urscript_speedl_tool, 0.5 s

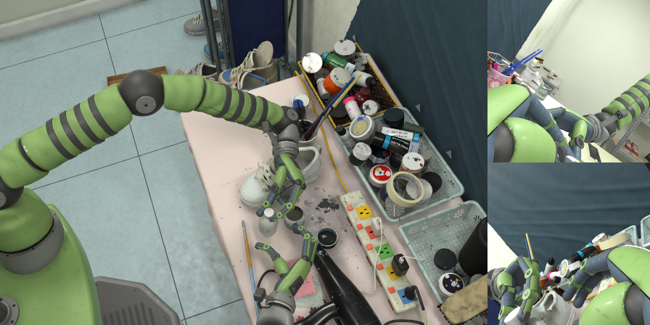R -4 1205 534, -32 31 90, 92 -13 37, 81, tips 15 -6 144, 23 90 144, 6 90 144. L -25 1168 586, -55 30 -78, -76 23 61, 7, tips 17 -26 148, 13 -58 144, 6 -37 68. Camera 2106, -6 85 53, 100 7 0

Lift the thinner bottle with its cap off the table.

speedl(in_tool([0.001, 0.001, 0.009, 0.03, 0.00, -0.02]), a=5) # right
rq_move(81) # right
set_thumb([0.000, 0.000, 0.000]) # right
set_index([0.000, 0.000, 0.000]) # right
set_middle([0.000, 0.000, 0.000]) # right
speedl(in_tool([0.000, 0.002, 0.001, 0.00, 0.00, 0.00]), a=5) # left
rq_move(255) # left
set_thumb([-0.003, -0.002, -0.002]) # left
set_index([0.000, 0.000, 0.000]) # left
set_middle([0.002, 0.002, -0.001]) # left
